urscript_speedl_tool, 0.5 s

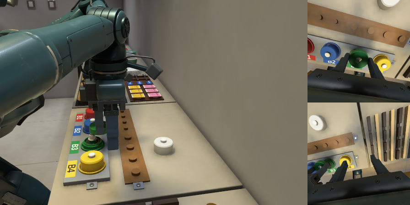R -81 244 443, -1 100 0, 21 0 -98, 69. L -145 315 618, -1 100 0, 21 0 -98, 55. Base. Camera 391, 1 37 93, 100 -2 0

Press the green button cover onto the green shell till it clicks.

speedl(in_tool([0.000, 0.000, 0.000, 0.00, 0.00, 0.00]), a=5) # right
rq_move(95) # right
speedl(in_tool([-0.037, -0.003, 0.050, 0.00, 0.00, 0.00]), a=5) # left
rq_move(153) # left
set_base([0.000, 0.000, 0.000])
